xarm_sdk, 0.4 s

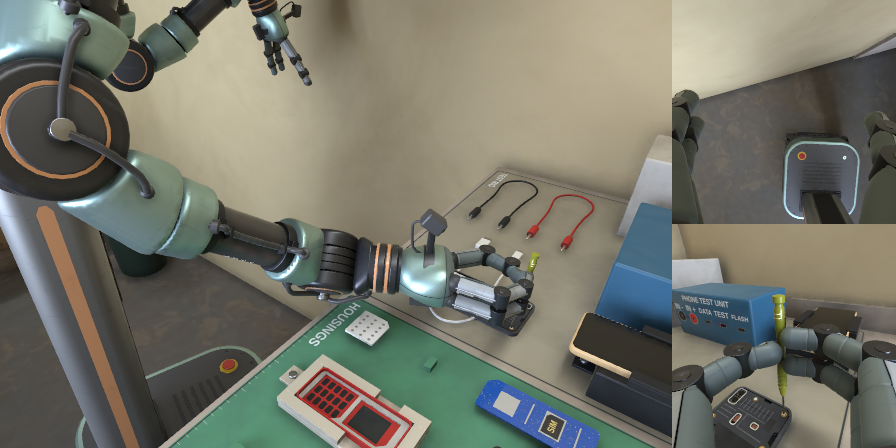R 332 -523 79, 74 -68 0, -68 -73 2, 0, tips 0 -10 130, 12 6 131, -12 6 131. L 439 242 161, 37 0 -93, 0 -100 0, 126, tips 0 75 145, 12 -74 147, -12 -74 147. Base. Camera -75 -741 398, 47 72 -51, 84 -55 0
right.set_servo_cartesian([332.3, -523.4, 79.2, 98.9, -88.8, 38.4])
right.set_gripper_position(0)
right.move_thumb(0.0, -10.1, 130.1)
right.move_index(11.5, 6.1, 131.2)
right.move_middle(-11.5, 5.8, 131.2)
left.set_servo_cartesian([439.3, 242.2, 160.8, -179.8, -21.8, 0.0])
left.set_gripper_position(850)
left.move_thumb(0.0, 75.1, 145.4)
left.move_index(11.5, -74.1, 146.5)
left.move_middle(-11.5, -74.1, 146.5)
base.move(0.0, 0.0, 0.0)

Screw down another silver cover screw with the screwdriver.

right.set_servo_cartesian([329.7, -523.2, 77.3, 120.0, -88.7, -3.9])
right.move_thumb(0.0, 5.8, 121.9)
right.move_index(11.5, -10.9, 118.0)
right.move_middle(-11.5, -13.3, 112.1)
left.set_servo_cartesian([439.5, 242.0, 160.7, -179.8, -21.8, -0.1])
base.move(0.0, 0.1, 0.0)
